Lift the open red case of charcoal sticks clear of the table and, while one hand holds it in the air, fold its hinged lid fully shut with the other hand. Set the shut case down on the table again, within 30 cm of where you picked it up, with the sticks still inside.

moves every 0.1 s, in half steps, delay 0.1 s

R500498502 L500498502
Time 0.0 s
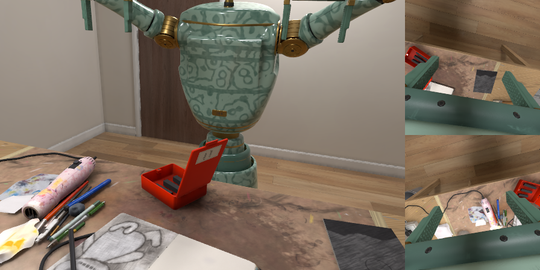C520 R439502450500600500596500472110e407466513 L562501418500600499596500471110e621464458

R502504500500506496500 L500500498
R506514496502514492500 L498502494500498502500
R510524491503522488500 L493508486502494508500
R513532489505528482500 L489512477505490512500
R515536487505532480500 L486516467507488514500
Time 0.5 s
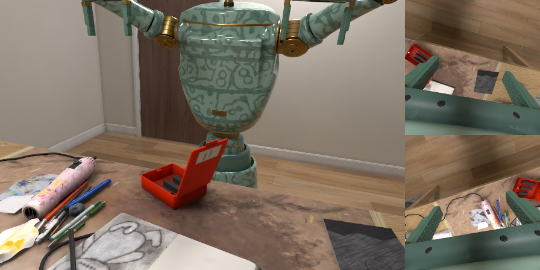C520 R441506449509600501590493458110e406469512 L561503415495600501597505475110e620466456

R517538485505534478500 L482518461507486516496
R517538485505534478500 L480522459507484518500
R517538483505532480500 L480522461505484518489
R519538483505532480500 L478522463505484518500
R519538481505534478500 L476522463507484518488
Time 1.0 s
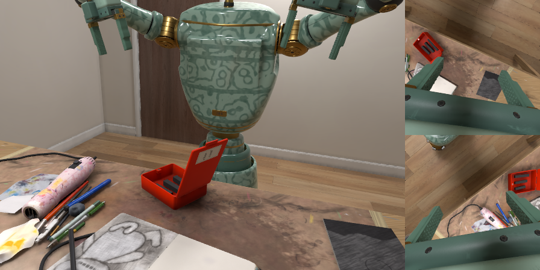C520 R446517444528596501571480432110e404476511 L556508405479598506597521490095e617471451

R519538481505534478500 L476522463507484518500
R519538481505534480500 L474522463505484518489
R521538479505532480500 L474522463505484518500
R521538479505532480500 L474524465505484520488
R521540477505534480500 L472524466507484520500
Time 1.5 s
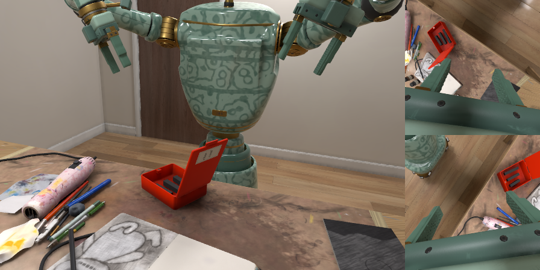C520 R451527438545589494542473414110e401484510 L549514395463592509593537505060e613478446

R523540477505534480500 L470524466507484518488e483536483
R521540475503534478500 L468524468505486518500e483542481
R521542475503534478500 L468526468505484518489e483544481
R523542473505534480500 L470526468507484518500e483542487
R525542473505534480500 L468526470507484518488e479544483
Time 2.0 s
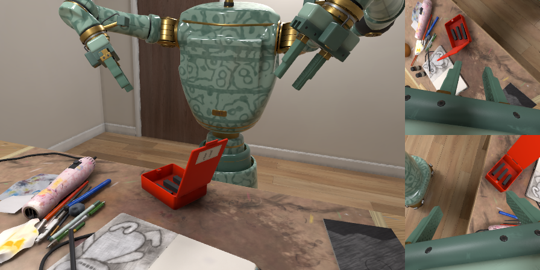C520 R456538431558579482508472404110e400492510 L540521386447585509584550521037e607488442

R524542471505534480500 L466524470505484518500e481544487
R524544473505534478500 L466526472505484518488e481544489
R524542471503534478500 L464526472507484520500e479542491
R524542469503534480500 L464528472507484520487e475544491
R524544469505532480500 L464528474507484518500e476544493
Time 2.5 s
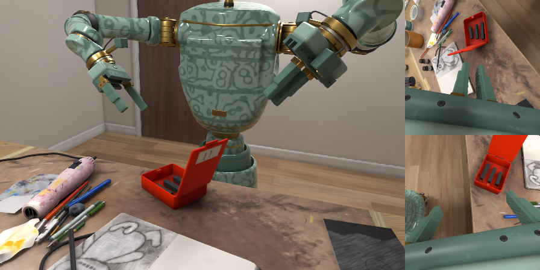C520 R463550423564569466473479406110e400500508 L531529378433574506571561536000e601499439

R524546467505532480500 L462526474505484518500e476542495
R524546467505534480500 L465526476505484518500e478538495
R526546466503534480500 L465526478505486516500
R526546466503534480500 L471522482505488514500
R526546464505534480500 L475516485505490512500
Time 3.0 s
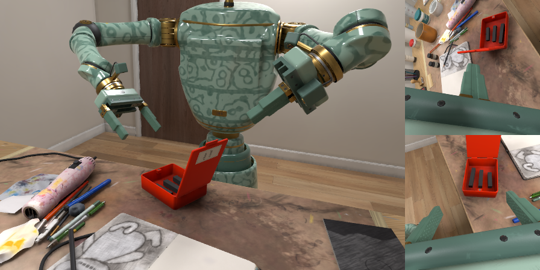C520 R468561415564559452447490416110e402506505 L523535372423564501557567547000e596507437

R524542469505530482500 L483512491502492508500
R519532477503524486500 L490506495500494504500
R511518487500514492500 L494502498500498502500
L498500500500500502500
R502502500500502500500
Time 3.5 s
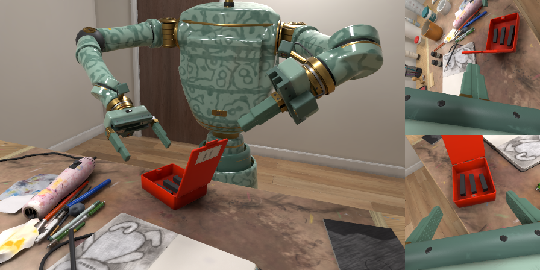C520 R473569408561553441430500429110e407512500 L519538370420560499551569551000e592510437

hold
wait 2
R500498500
L500496502
hold
L500496504
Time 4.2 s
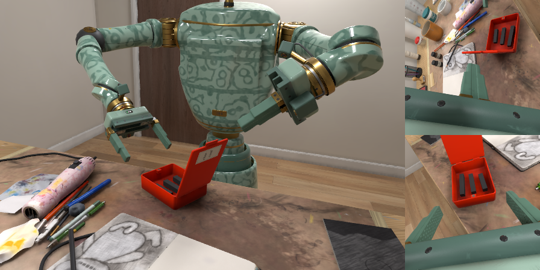C520 R473570408560553440429500429110e407512499 L519538370420560499551569551000e592510437

hold
hold
R500500500
R506508496
R513520489
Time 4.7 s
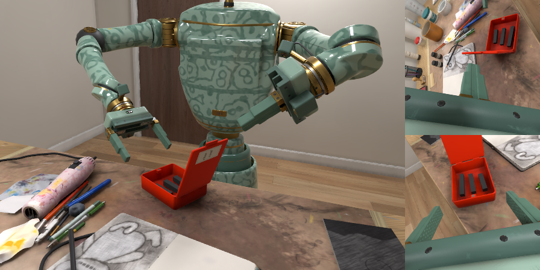C520 R473570408560553440429500429110e408512499 L519537370420560499551569551000e593510437

R521532481500498500500
R525542475
R525544475
R523538479
R517528485
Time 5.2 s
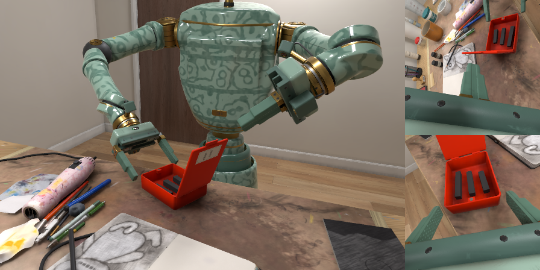C520 R479581402561553441430501428110e416523494 L519537370420560499551569551000e593510437

R512516491
R506506496
hold
hold
hold
hold
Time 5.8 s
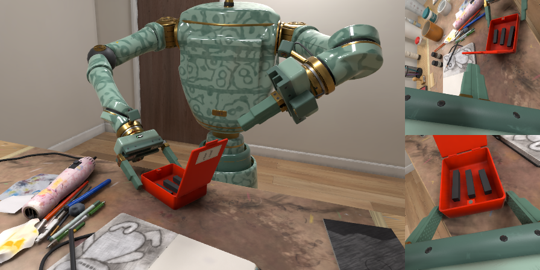C520 R481583400561553441430500429110e418525493 L519537370420560499551569551000e593510437

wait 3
R498498502498500500460
R500498502498500500460
R500498502500500500460
R502498500500500500490
R500492500500500500490
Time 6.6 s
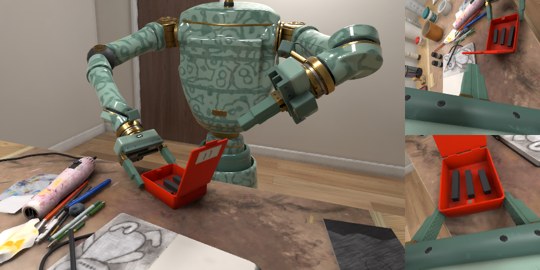C520 R481583400561553441430500429097e418525493 L519537370420560499551569551000e593510437

R500480502500500500490
R500460506
R505436512
R507424520
R510422528
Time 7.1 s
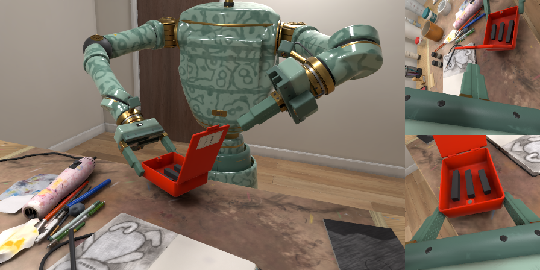C520 R481573402560553441430500429097e415517493 L519537370420560499551569551000e593510437

R512436529
R509454526
R505476516
R502490508
hold
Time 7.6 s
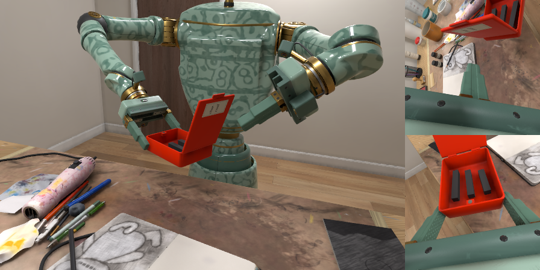C520 R483562407561553441430500428097e412500493 L519537370420560499551569551000e593510437

hold
L490498509
L477498517
L462490530500498502500
L450480541
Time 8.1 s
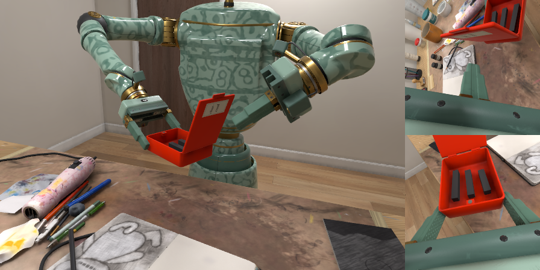C520 R483562407561553441430500428097e412500493 L515537373420559498550570551000e594511438

L447470549500500494500
L445468555501500486500
L441476559501500482500
L439488561501500480500
L441504561501500480500
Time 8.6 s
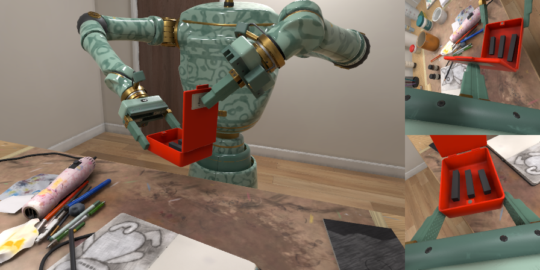C520 R483562407561553441430500428097e412500494 L500531388427569498558563552000e593505437

L441520559501500482500e468474496
L445538555501502482500
L453548551499502482500
L460558542499500482500
L470560534501500484500
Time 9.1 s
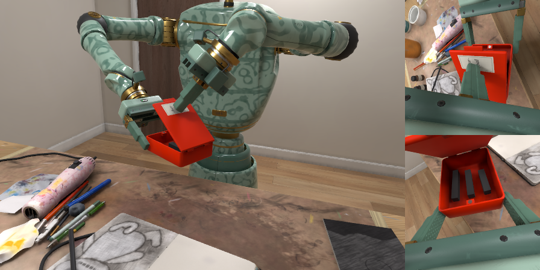C520 R483562407561553441430500428097e412500493 L487540400438579498567553552000e586501436

L481552523501500486500
L489542513499500490500
L494526506500500494500
L498514504500500496500
L500504502
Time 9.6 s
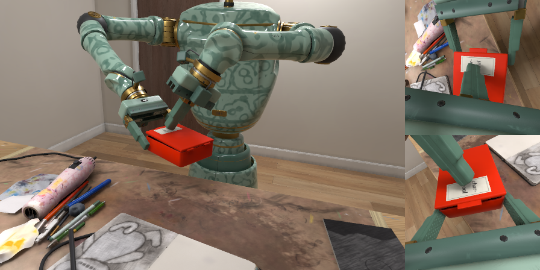C520 R483562407561553441430500428097e412500493 L483552404447585499572546552000e578504436

hold
hold
R498510494 L506486498
R495524486 L514470491500500500529
R493544476 L527454476
R492558472 L538448462500500500540
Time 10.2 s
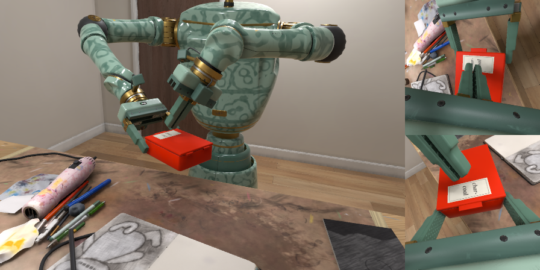C520 R482565405561553441430500428097e413508493 L485548403447585499572546552029e579501436

R493566476 L549450451500500500540
R495560484 L555460449500500500540
R496548492 L557468449500500500531
R498534496 L553474451500500500512
R500520500 L540482464
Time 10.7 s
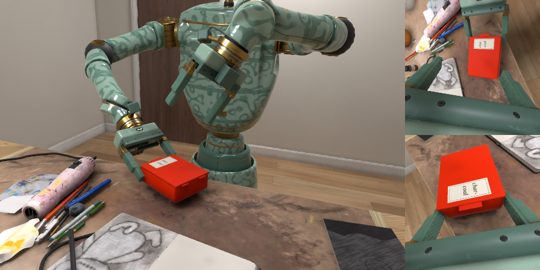C520 R481580400561553441430500428097e417524493 L498537390447585499572546552110e584498436

R500512500 L525490477
L511496489
R500500502
hold
hold
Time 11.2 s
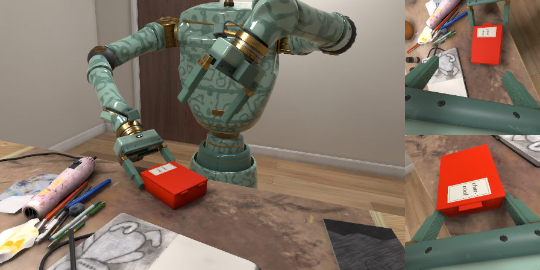C520 R481583400561553441430500429097e418526493 L503536385447585499572546552110e584498436

R500500502500500500513 L500498502
hold
hold
R500498500
R500496502
R492488508
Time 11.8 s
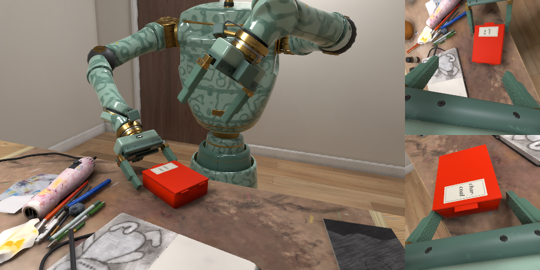C520 R481583400561553441430500429110e418526493 L503536385447585499572546552110e584498436

R483476517
R470456530e459452520
R460440542
R458426542
R462424540
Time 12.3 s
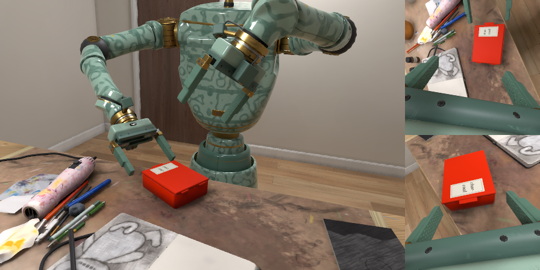C520 R474573407560553440430500429110e407513500 L503536385447585499572546552110e584498436

R474440530
R483458519
R495480510
hold
R502498502
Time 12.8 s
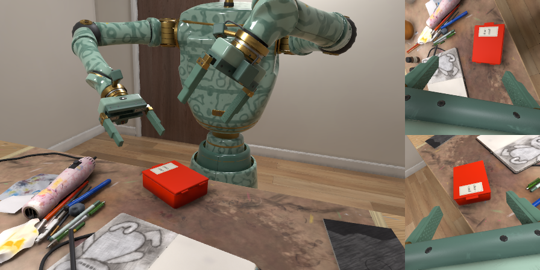C520 R468562412560553440430500429110e402506505 L503536385447585499572546552110e584498436

hold
hold
hold
hold
hold
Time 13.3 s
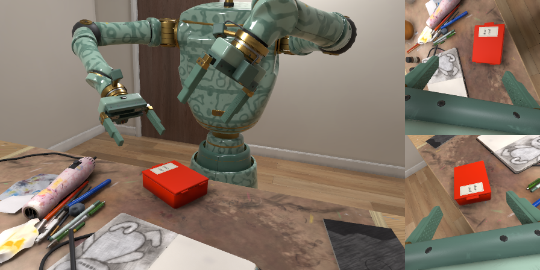C520 R468562412561553441430500429110e402506505 L503536385447585499572546552110e584498436

hold
hold
hold
hold
hold
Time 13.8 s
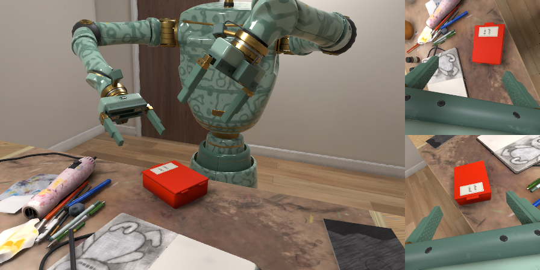C520 R468562412561553441430500429110e402506505 L503536385447585499572546552110e584498436

done
